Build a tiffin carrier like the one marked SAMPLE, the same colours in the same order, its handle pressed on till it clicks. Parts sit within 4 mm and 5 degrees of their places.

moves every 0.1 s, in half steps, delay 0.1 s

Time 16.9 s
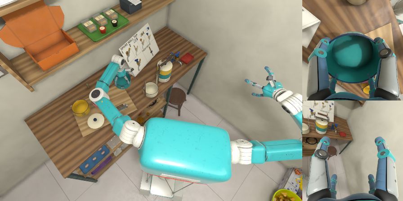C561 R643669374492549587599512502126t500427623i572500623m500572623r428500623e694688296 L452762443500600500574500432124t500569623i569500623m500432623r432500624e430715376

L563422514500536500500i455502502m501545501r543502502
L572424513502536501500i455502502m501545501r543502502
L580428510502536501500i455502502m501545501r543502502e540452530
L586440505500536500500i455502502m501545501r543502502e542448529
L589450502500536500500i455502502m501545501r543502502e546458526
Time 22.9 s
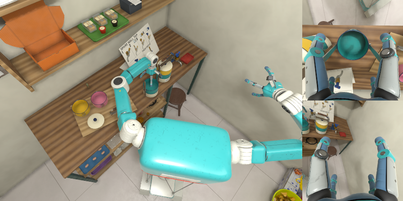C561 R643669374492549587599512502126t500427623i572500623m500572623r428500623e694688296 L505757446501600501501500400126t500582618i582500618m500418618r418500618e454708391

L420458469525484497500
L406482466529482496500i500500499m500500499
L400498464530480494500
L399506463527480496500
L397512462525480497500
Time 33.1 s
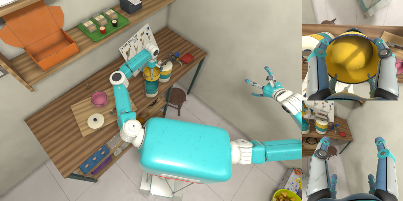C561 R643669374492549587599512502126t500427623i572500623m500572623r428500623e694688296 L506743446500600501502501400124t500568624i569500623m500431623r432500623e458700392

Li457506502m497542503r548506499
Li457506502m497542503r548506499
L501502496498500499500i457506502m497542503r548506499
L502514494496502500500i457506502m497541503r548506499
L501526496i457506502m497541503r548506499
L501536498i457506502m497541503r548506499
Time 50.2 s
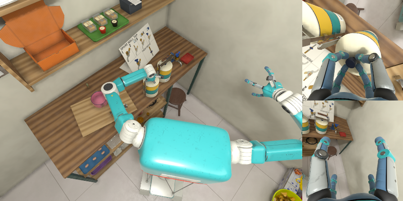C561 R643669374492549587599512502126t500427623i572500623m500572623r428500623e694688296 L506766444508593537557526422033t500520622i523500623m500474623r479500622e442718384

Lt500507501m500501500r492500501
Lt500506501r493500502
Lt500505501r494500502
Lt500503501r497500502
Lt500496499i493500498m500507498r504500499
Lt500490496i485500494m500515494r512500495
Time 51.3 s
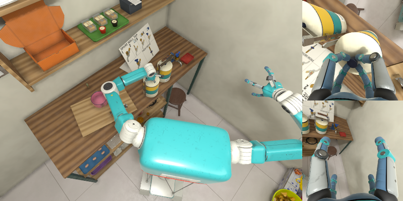C561 R643669374492549587599512502126t500427623i572500623m500572623r428500623e694688296 L506760444508593537557526422023t500519620i518500620m500482620r482500620e441714385

L471452487514478491500t500523503i526500503m500475503r474500503
L465472486516472487500t500514501i517500501m500483501r483500501
L463484486517470485500t500505500i507500500m500493500r493500500
L463490484515470484500
L463494484515470484500
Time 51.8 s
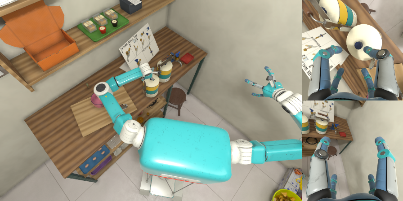C561 R643669374492549587599512502126t500427623i572500623m500572623r428500623e694688296 L498750442508586551576528441072t500543624i542500623m500458624r457500623e431712378

L463494484515470482500
L463496484514472482500
L463498484512472481500
L462502483512470481500
L462504481512470481500
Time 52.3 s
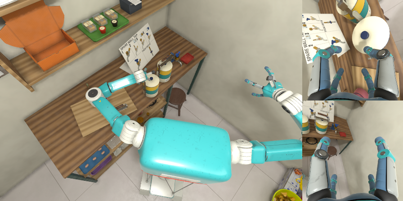C561 R642669374492549587599512502126t500427623i572500623m500572623r428500623e694688296 L488750438505578563593519468072t500543623i542500623m500458623r457500623e421714368

L464504482510470480500
L462506481508470479500
L463508479506470479500
L464510477504470478500
L466512478502470479500
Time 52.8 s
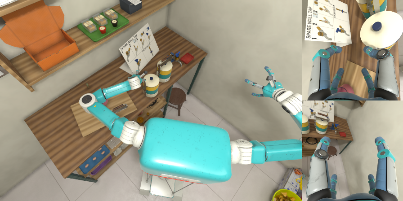C561 R642669374492549587599512502126t500427623i572500623m500572623r428500623e694688296 L477752433501572570600502497072t500543623i542500623m500458623r457500623e414715359

L466514478502470479500
L464516477499470480500
L464518475497470480500
L465520474496468481500
L468522472496468481500
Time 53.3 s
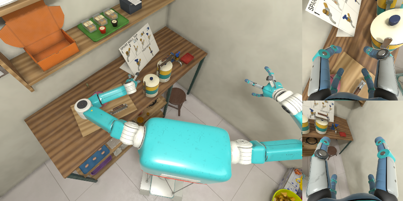C561 R642669374492549587599512502126t500427623i572500623m500572623r428500623e694688296 L468757427494573569595483526072t500543623i542500623m500458623r457500623e409716351

L468522471496468481500
L465524467496466483500
L465526467495466485500
L467528464497468486500
L468528462497466486500
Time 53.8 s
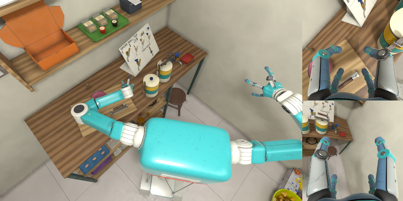C561 R642669374492549587599512502126t500427623i572500623m500572623r428500623e694688296 L459764418486577563579470554072t500543623i542500623m500458623r457500623e406717344

L467530459497466486500
L465530457497466486500
L464534454499466487500
L464536454501464487500
L464540449500464489500
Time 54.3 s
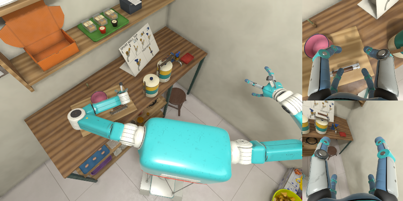C561 R643669374492549587599512502126t500427623i572500623m500572623r428500623e694688296 L449773406477580555553463576072t500543623i542500623m500458623r457500623e403717335

L467540453500468489500
L471542459501474492500
L479534471500482496500
L491522484501490498500
L498510495
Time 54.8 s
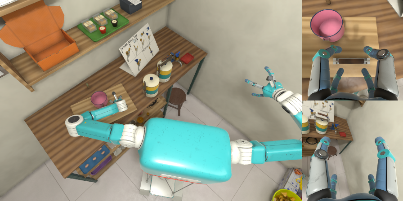C561 R642669374492549587599512502126t500427623i572500623m500572623r428500623e694688296 L441784396470582549530460586072t500543623i542500623m500458623r457500623e402720328

hold
hold
L500498500
hold
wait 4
L506516496498502499500t500492500i492500500m500509500r508500500
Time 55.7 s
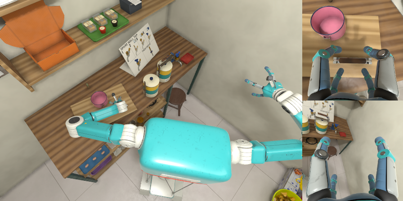C561 R642669374492549587599512502126t500427623i572500623m500572623r428500623e694688296 L441785396470582549529459586072t500543623i542500623m500458623r457500623e402720328

L507536494t500496499i495500499m500505499r505500499
L504542495500502500500t500484496i477500494m500523494r523500494
L500538500t500495500i495500500m500505500r505500500
L498532506500502500500t500497501i497500501m500503501r503500501
L497526507t500499501i500500502m500501502r500500502
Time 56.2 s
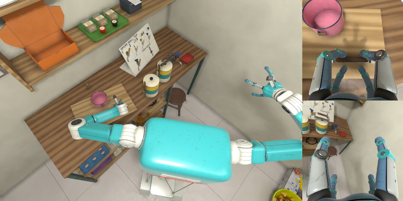C561 R642669374492549587599512502126t500427623i572500623m500572623r428500623e694688296 L442794395470582549530460586046t500531622i529500622m500472622r471500621e404728327

L497514503t500496501i497500501r503500501
L498504499t500496500i496500500m500504500
Lt500496500i496500500m500505500r504500500
L500498500t500495500i495500500r505500500
Lt500495500m500505500
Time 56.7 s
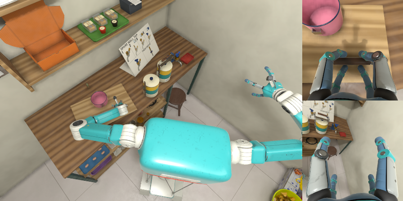C561 R643669374492549587599512502126t500427623i572500623m500572623r428500623e694688296 L442797396471582549531460586038t500527623i526500623m500475623r474500623e404730327

Lt500495500i495500500m500505500r504500500
Lt500495500i495500500m500505500r505500500
Lt500495500i495500500m500505500r505500500
Lt500495500i495500500m500501500r505500500
Lt500497499i495500498m500505498r504500498
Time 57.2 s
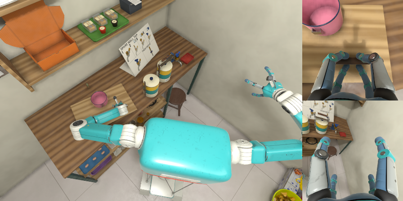C561 R643669374492549587599512502126t500427623i572500623m500572623r428500623e694688296 L442797396471582549531460586026t500519624i520500624m500480624r480500624e404730327

Lt500484491i476500486m500525486r523500487
Lt500473481i463500471m500539470r537500471
L500494500t500469475i459500462m500542460r541500463
L500474500t500471478
L502450501t500472479
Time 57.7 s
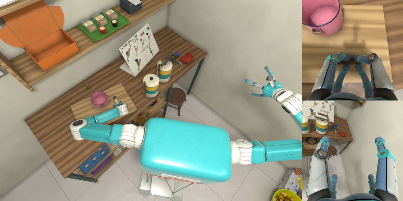C561 R642669374492549587599512502126t500427623i572500623m500572623r428500623e694688296 L442795396471582549531460586019t500515621i517500622m500483622r482500622e404728327

L509426510500498500500r541500462
L517410522500494500500
L527408536500492500500
L534414545500492500500
L540420552500490500500
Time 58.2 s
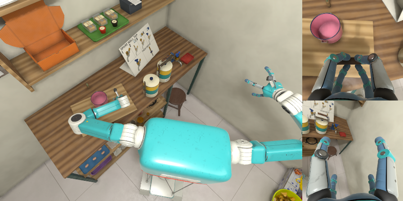C561 R642669374492549587599512502126t500427623i572500623m500572623r428500623e694688296 L447774404468582547526460588019t500515621i517500622m500483622r482500622e405723337

L545424556500490500500
L548428559501490498500e543500589
L550430560501492496500e541470589
L552432561501492496500e541452587
L554434560501494496500e547444583
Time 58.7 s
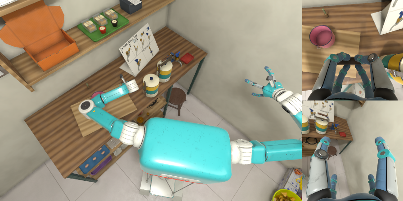C561 R642669374492549587599512502126t500427623i572500623m500572623r428500623e694688296 L460755420466583545518459589019t500515621i517500622m500483622r482500622e416720361

L559436557501496496500t500473480i460499463r541499462e552444576
L566442556503496497500e558444572
L574450552503496497500e564444568
L580456548501496496500e573442565
L587464542501494498500e581444562
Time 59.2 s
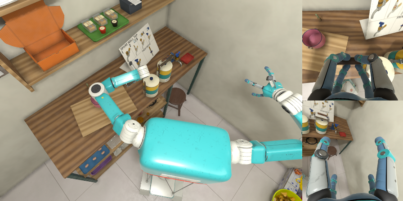C561 R642669374492549587599512502126t500427623i572500623m500572623r428500623e694688296 L479742435466583544513458590019t500515621i517500622m500483622r482500622e433705380

L593474538499494502500e590448554
L597482533499492504500i460499462r541499461e599446549
L594492528499492504500i460499462r541499461e603448540
L577502521500494504500i460499462r541499461e588464528
L557514514501496503500i460499462r541499461
